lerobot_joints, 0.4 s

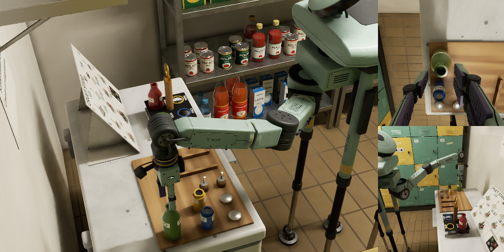R joints -53 109 81 51 80 108 -2, 798 275 175, 0 0 -100, 0 -100 0, 45. Torso joints 610. Camera 982 1162 1181, -21 -74 -64, -95 31 -4
{"j1.pos": -52.9, "j2.pos": 108.9, "j3.pos": 81.2, "j4.pos": 51.1, "j5.pos": 80.1, "j6.pos": 108.5, "j7.pos": -1.5, "grip.pos": 37, "t1.pos": 610.2}

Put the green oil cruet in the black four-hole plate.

{"j1.pos": -54.2, "j2.pos": 106.7, "j3.pos": 81.9, "j4.pos": 54.6, "j5.pos": 80.5, "j6.pos": 106.3, "j7.pos": -3.3, "grip.pos": 37, "t1.pos": 610.2}
